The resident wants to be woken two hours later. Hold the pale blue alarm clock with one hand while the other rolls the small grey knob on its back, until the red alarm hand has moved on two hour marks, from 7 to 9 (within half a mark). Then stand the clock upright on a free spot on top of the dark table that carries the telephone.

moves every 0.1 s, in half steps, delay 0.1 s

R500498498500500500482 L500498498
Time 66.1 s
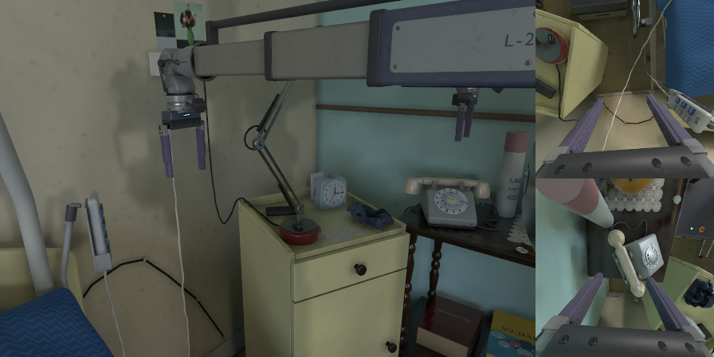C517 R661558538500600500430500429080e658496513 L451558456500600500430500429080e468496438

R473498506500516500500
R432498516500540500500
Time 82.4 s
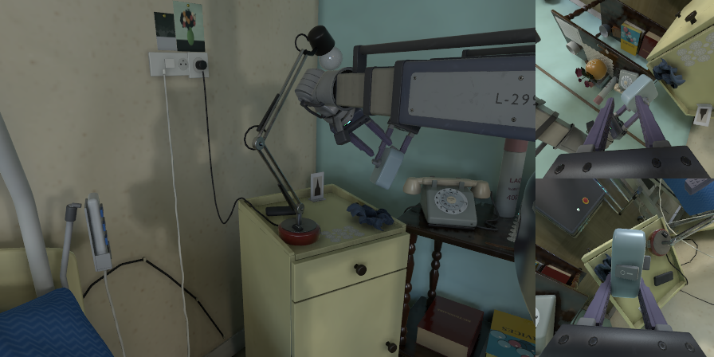C517 R585567494461591489412466532040e616510477 L570546459572559536431558544038e536510414

R564504550470562479500 L541480493522524500500
R566504548470562479500 L539480493524524500500
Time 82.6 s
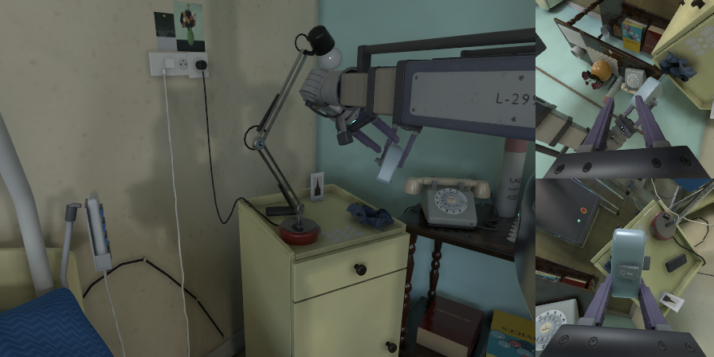C517 R593568501466593487422480559040e619509483 L575544458576555534437552557038e538509415

R568504546472562479500 L539480493524522500500
R569504542474562480500 L539482493524522498500
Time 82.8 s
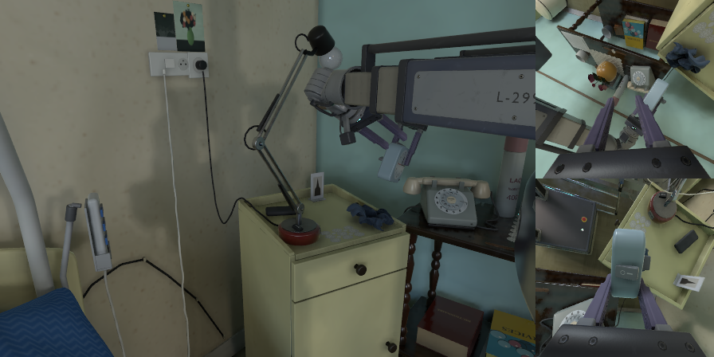C517 R599568505469594485432489572040e623509490 L578543458578553533440548564038e540509415

R569502540474562480500 L539480491524522498500
R573500538474564480500 L537480491526522498500
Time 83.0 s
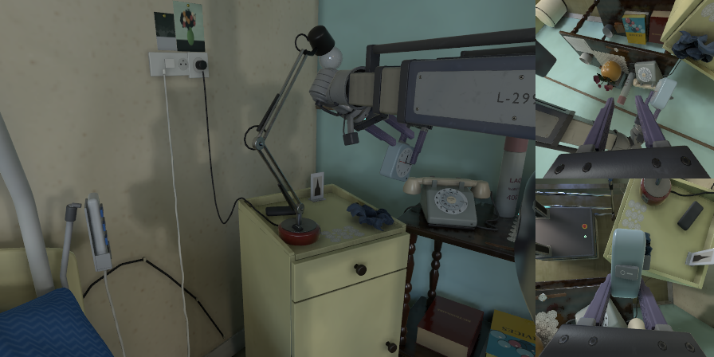C517 R606569509472594483449501586040e627509495 L582541457581550531446542572038e542509415

R573500536476562480500 L535480491526520498500
R573498532476562478500 L535480489524520498500
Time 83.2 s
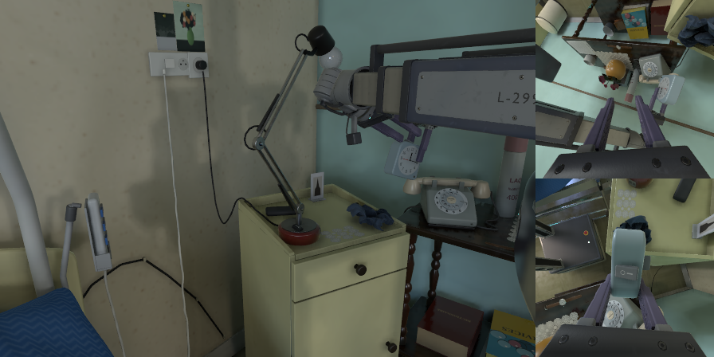C517 R615569514475595480476515596040e632509500 L587539456584547529453534582038e544509415

R558498525481550482500 L527484490520516498500
R529498513491526491500 L512490495
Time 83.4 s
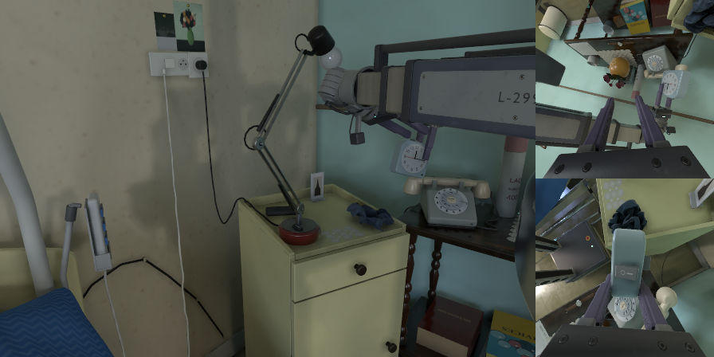C517 R620569516477595478491521597040e636509505 L589538456585545528457529585038e546509415

L502496498
hold
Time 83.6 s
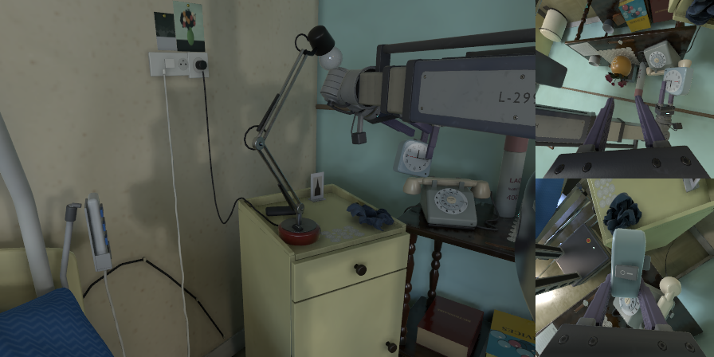C517 R621569517478595477494522597040e636509506 L590537456585544528458528586038e546509415

hold
hold
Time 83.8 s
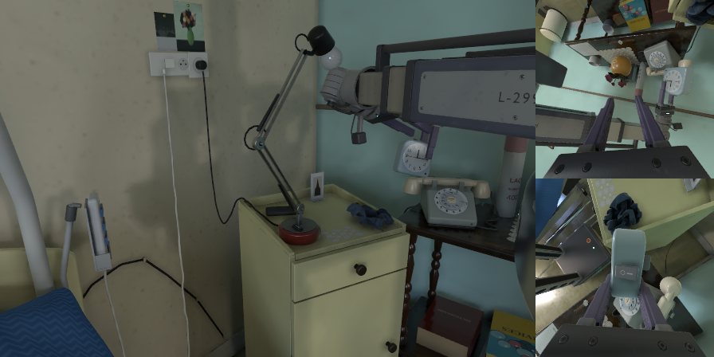C517 R621569517478595477494522597040e636509506 L590537456585544528457528586038e546509415

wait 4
R534498527498518498500
R570500554499536494500
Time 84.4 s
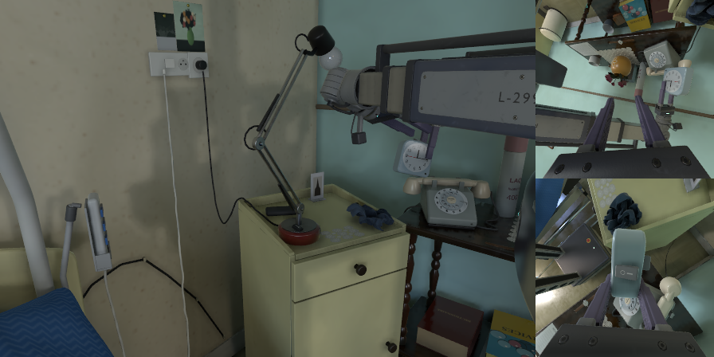C517 R621569517478595478494522597040e638509507 L590537456585544528457528586038e546509415

R592500570499546494500
R592500568499546492500
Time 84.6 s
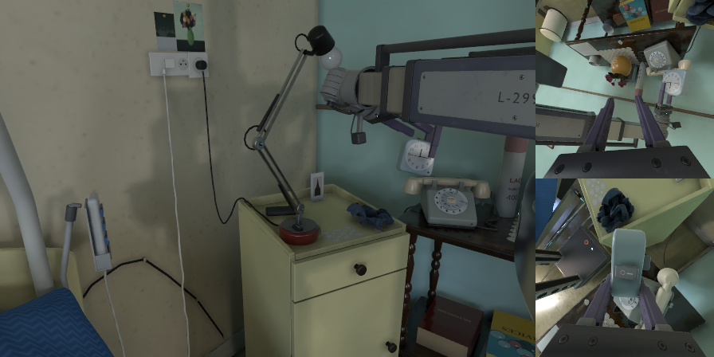C517 R630569524477595480510523597040e647509512 L590537456585544528457528586038e546509415

R591500566499546492500
R591502566499546492500
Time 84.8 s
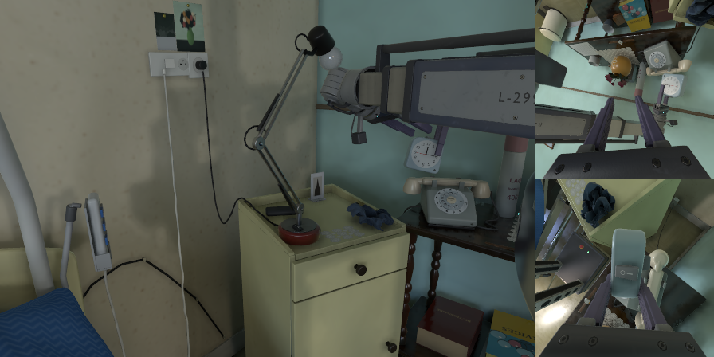C517 R640570531476596483526523594040e655509518 L590537456585544528457528586038e546509415

R591502564501548490500
R593504566501550486500
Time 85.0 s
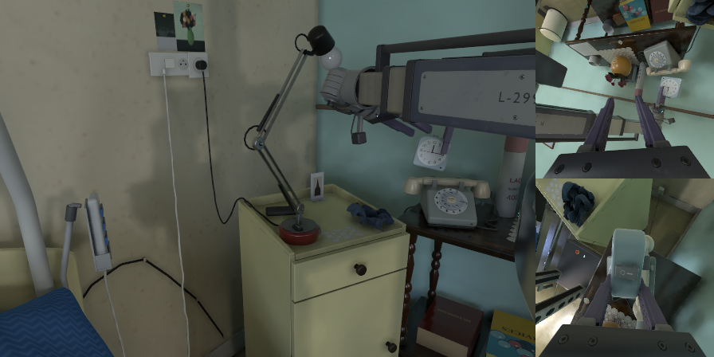C517 R649570538476596487542522588040e662510522 L590537456585544528457528586038e546510415

R595504564504550480500
R597506563504552474500
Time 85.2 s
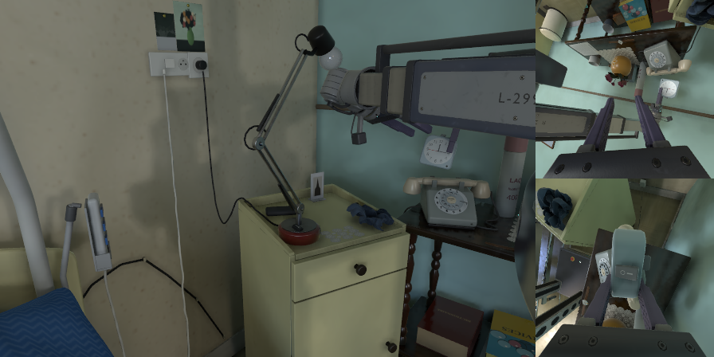C517 R659571545479597491558520579040e668510527 L590537456585544528457528586038e546510415

R599504561505554468500
R594502556507550468500
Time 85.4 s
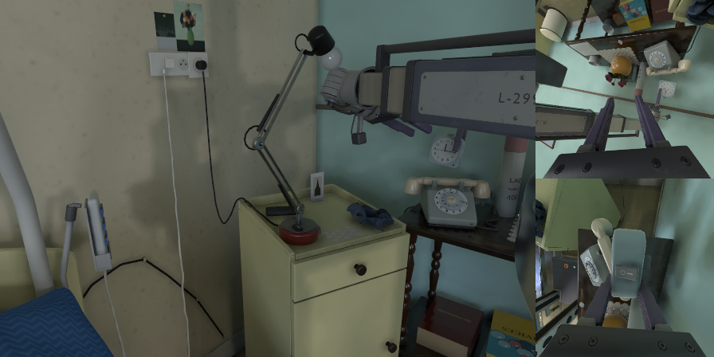C517 R672572554491599497577509563040e672510531 L590537456585544528457528586038e546510415

R561498535506532478500
hold
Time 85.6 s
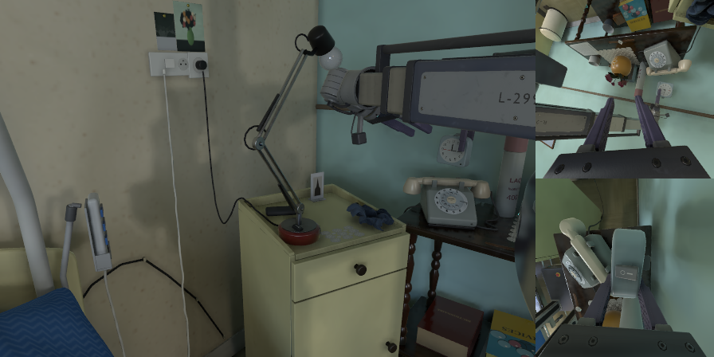C517 R678573558498600499585502553040e675510534 L590537456585544528457529586038e546510415

hold
hold
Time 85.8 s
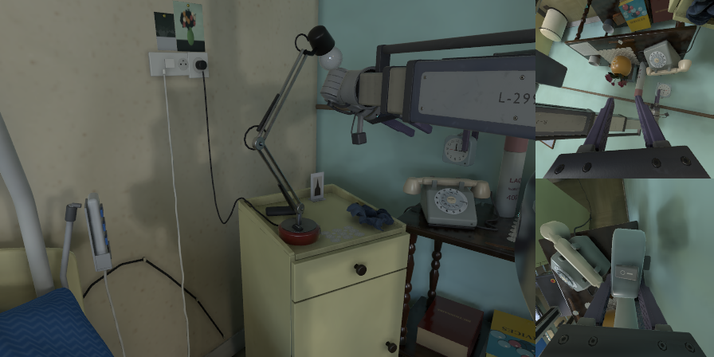C517 R680573558500600500586500551040e674510534 L590537456585544528457528586038e546510415

hold
R498498500 L500500498
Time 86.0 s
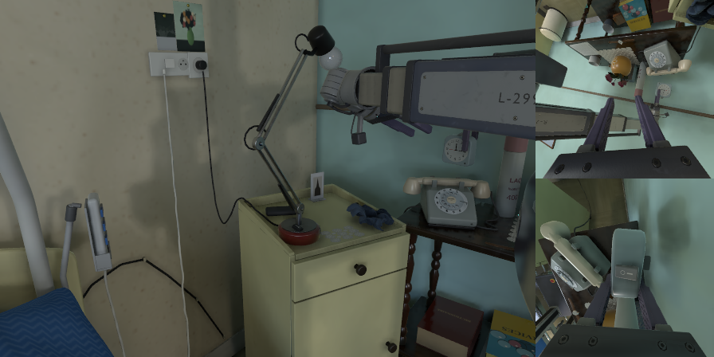C517 R680573558500600500586500551040e674510534 L590537456585544528457528586038e546510415

R498508500e500512500 L500510498e500512502
R498522498e500526500 L498524498e500526502
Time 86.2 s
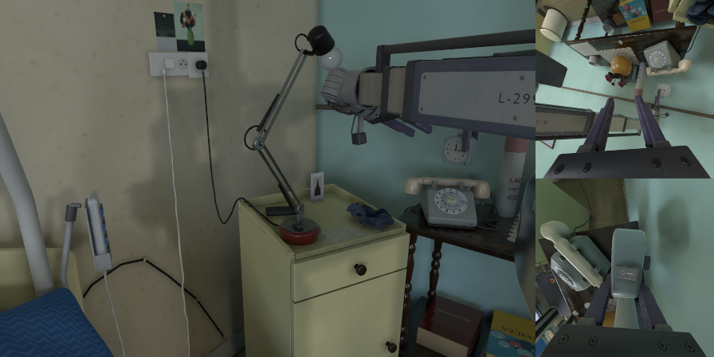C517 R680573558500600500586500551040e674510534 L590538456585544528457528586038e546510415

R498536498e498538498 L498538498e500538502
R498548498e498544498 L498550498e502544502
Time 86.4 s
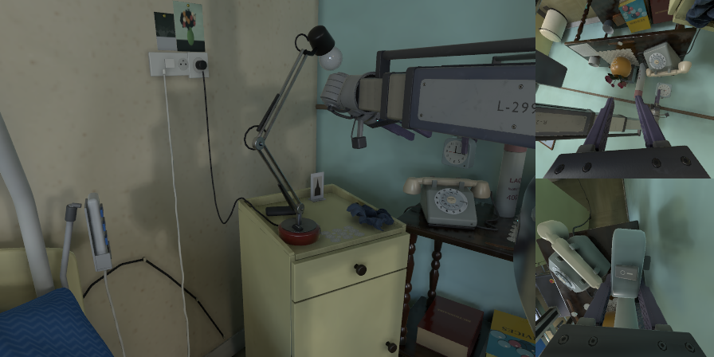C517 R680577558500600500586500551040e674514534 L590542456585544528457528586038e546514415

R498556498e500546500 L498558498e504546502
R498556498e500546500 L498556498e502546502
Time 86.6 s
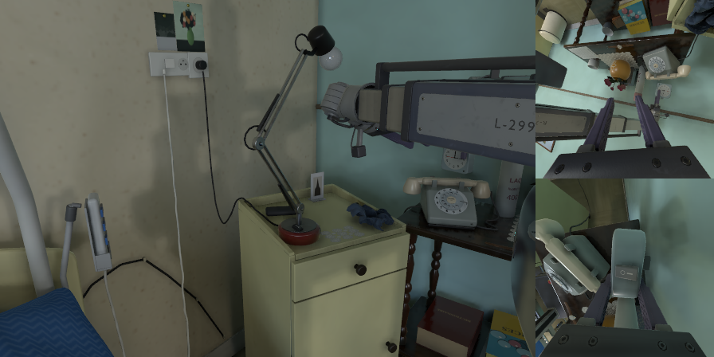C517 R680582558500600500586500551040e674519534 L590548456585545527457528586038e546519415

R498554498e500546500 L498552498e500546502
R498556500e500546500 L498550498e500546502
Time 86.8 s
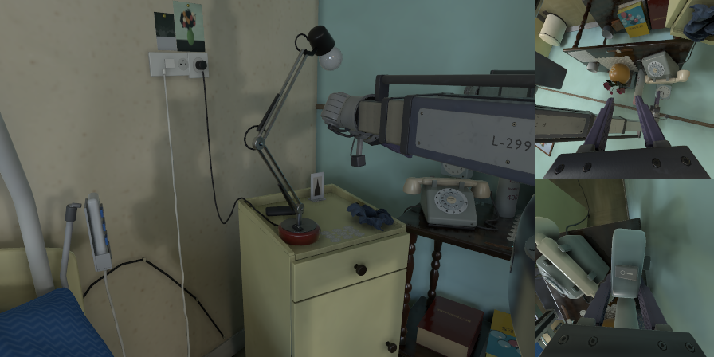C517 R679587558500600500586500551040e674524534 L590553456585546527457528586038e546524415

R498556500e500546500 L498552498e500546502
R500554500e500546500 L498550498e500546502
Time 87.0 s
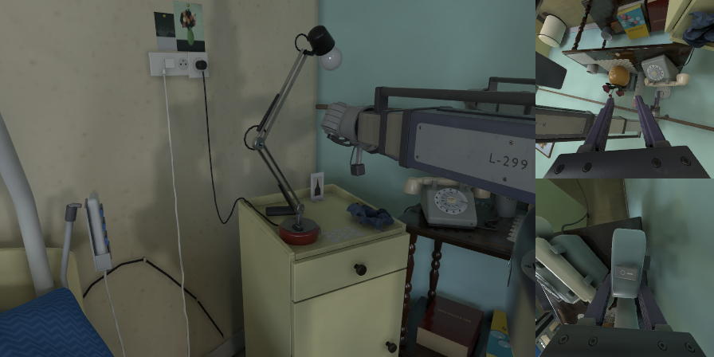C517 R679593558500600500586500551040e674529534 L590559456585546527457528586038e546529415

R500554498e500546498 L498548498e500546502
R498556498e500546498 L498550498e500546502
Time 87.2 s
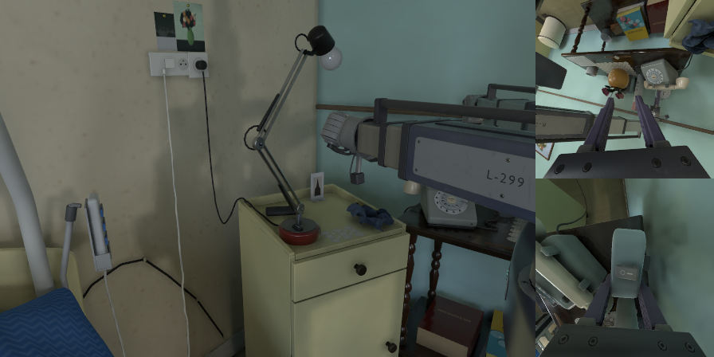C517 R680597558500600500586500551040e674534534 L590563456585546527457528586038e546534415

R498556498e498546498 L498550498e500546502
R498554498e500546498 L498550500e500546502
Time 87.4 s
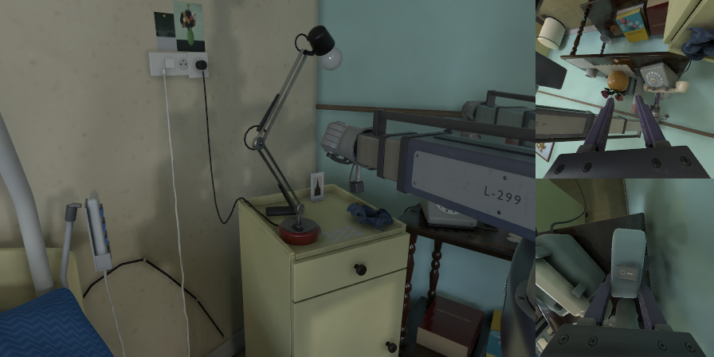C517 R679603558500600500586500551040e674539534 L590569456585546527457528586038e546539415

R500548498e500546500 L498544500e498546502
R500536498e500540500 L500532498e498540502
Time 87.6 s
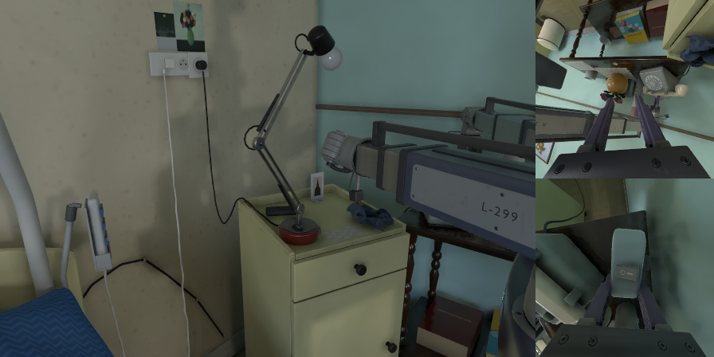C517 R679607558500600500586500551040e674544534 L590573456585545527457528586038e546544415

R498518500e500522500 Le498522500
L498502498
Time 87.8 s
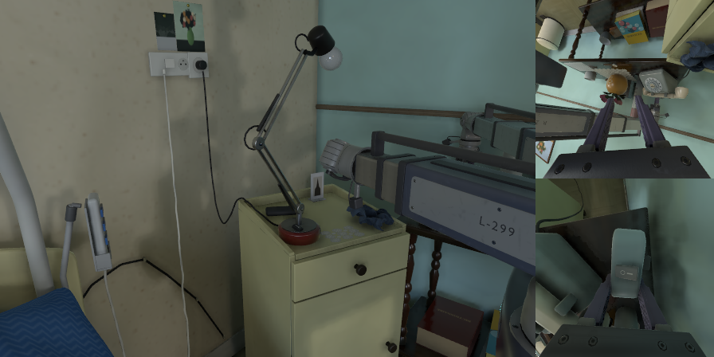C517 R680609558500600500586500551040e674547534 L590575455585544528457528586038e546547415

hold
hold
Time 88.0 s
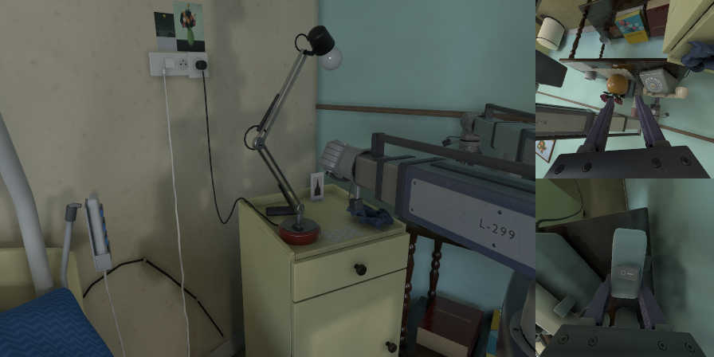C517 R680609558500600500586500551040e674547534 L590575456585544528457528586038e546547415

hold
R498500500500500500520
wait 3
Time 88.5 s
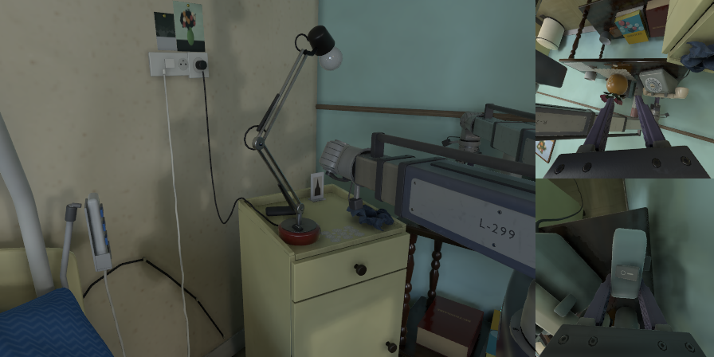C517 R679610558500600500586500551046e674547534 L590575456585544528457528586038e546547415

hold
hold
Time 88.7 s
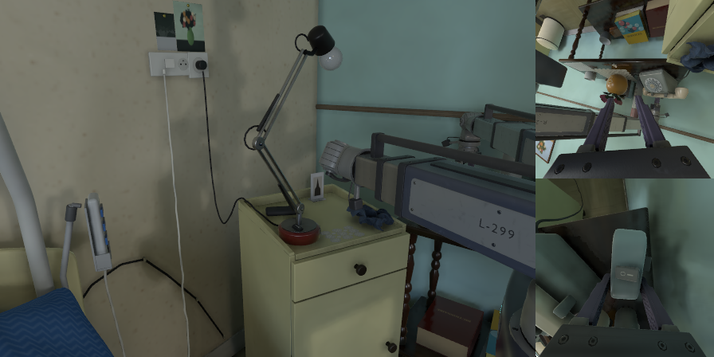C517 R679610558500600500586500551060e674547534 L590575456585544528457528586038e546547415

hold
hold
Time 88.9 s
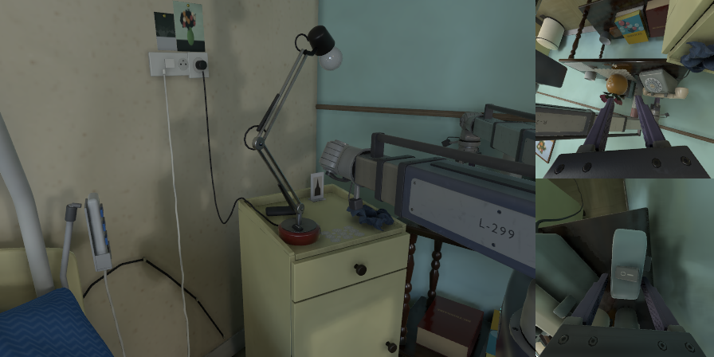C517 R679610558500600500586500551060e674547534 L590575456585544528457528586038e546547415

R500496498 L498496498
R500486498e500490498 L498488498e500490502
R498470498e500474500 L498472498e500474502
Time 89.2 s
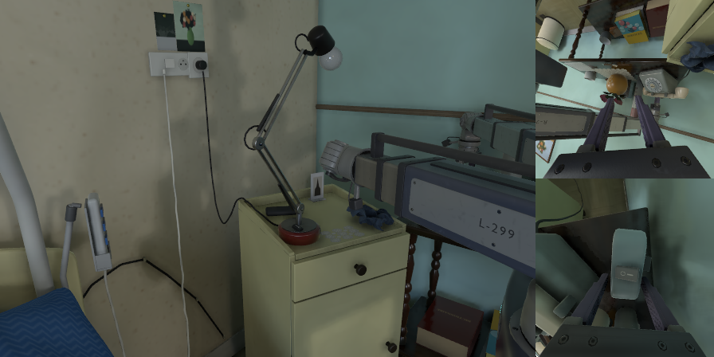C517 R680609558500600500586500551060e674546534 L590574456585544528457529586038e546546415

R498452498e500460500 L500456498e500460502
R498442498e500454500 L500442498e498454502
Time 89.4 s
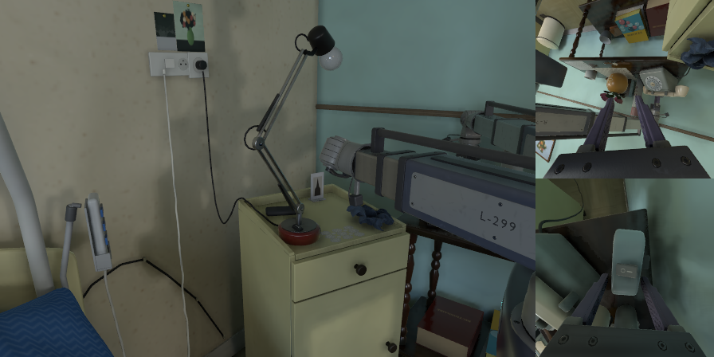C517 R679605558500600500586500551060e674542534 L590570456585544528457528586038e546542415

R498436498e500452500 L498438498e496452502
R498438500e500454500 L498442498e496454502
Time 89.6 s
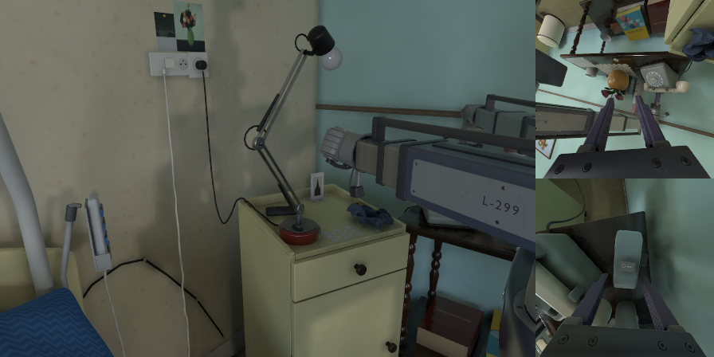C517 R679599558500600500586500551060e674537534 L590563456586543528458529586038e546537415

R498436500e500454500 L498444500e498454502
R500436500e500454500 L498446500e500454502
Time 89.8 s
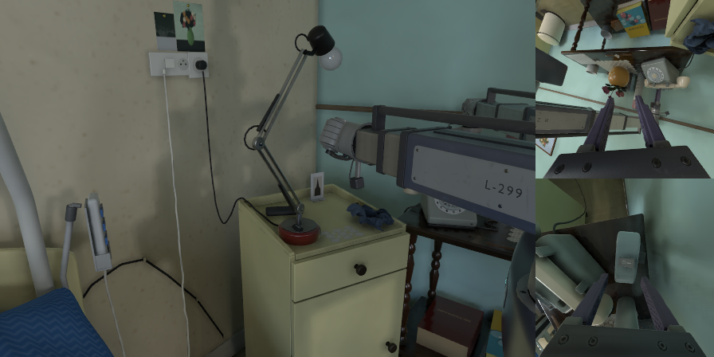C517 R679595558500600500586500551060e674532534 L590559456586543528458529586038e546532415

R500436498e500454500 L498446498e498454502
R498442498e500454498 L498452498e502454500
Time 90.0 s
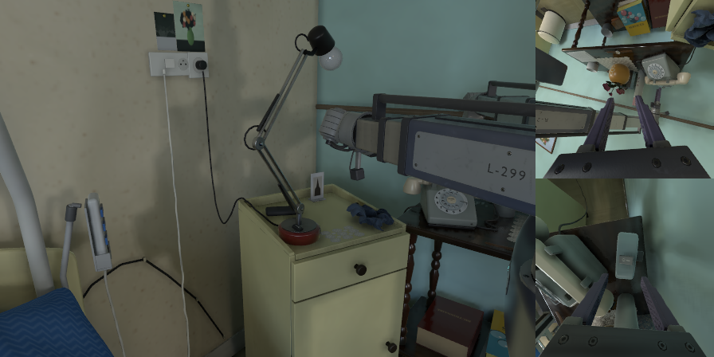C517 R680590558500600500586500551060e674527534 L590554456586543528458529586038e546527415

R498456498e500458498 L498464498e504458502
hold
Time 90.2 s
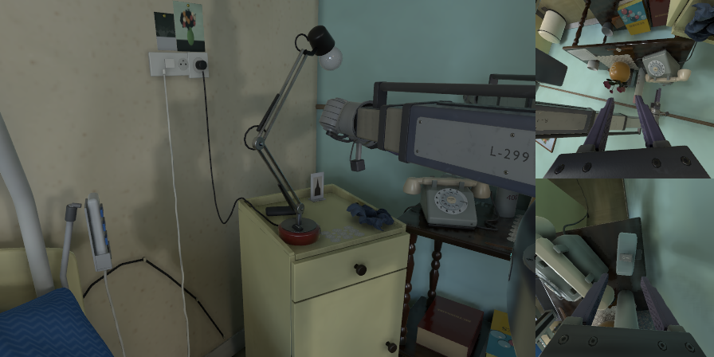C517 R679585558500600500586500551060e674523534 L590550456586544528458529586038e546523415

hold
hold
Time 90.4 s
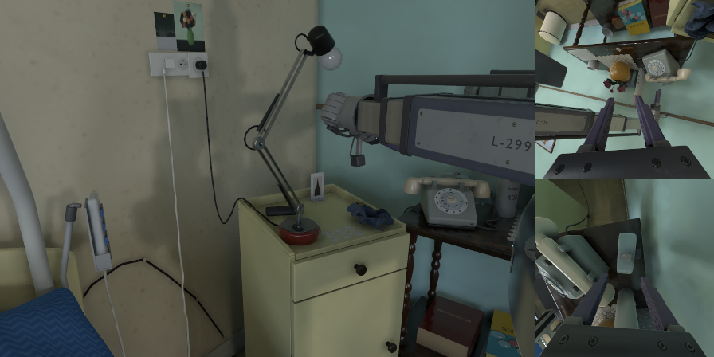C517 R679585558500600500586500551060e674522534 L590550456585544528457528586038e546522415

hold
hold
